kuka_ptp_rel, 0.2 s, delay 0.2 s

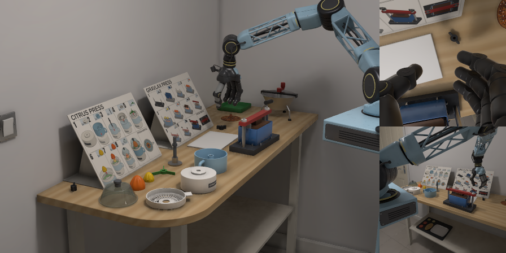R joints 37 61 63 86 114 -63 -51, 859 -27 163, 16 -6 -99, 2 -100 7, 57, tips 0 -48 176, 30 32 178, 0 32 178, -30 32 178. Torso joints 585. Base. Camera -857 1964 813, 67 -68 -28, -71 -70 0

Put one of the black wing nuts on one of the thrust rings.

PTP_REL {A1 -2.20, A2 3.29, A3 -0.85, A4 -6.67, A5 0.74, A6 -3.16, A7 -4.48}
GRIP(41.7)
SET_thumb({thumb_x 0.0, thumb_y -1.2, thumb_z 0.1})
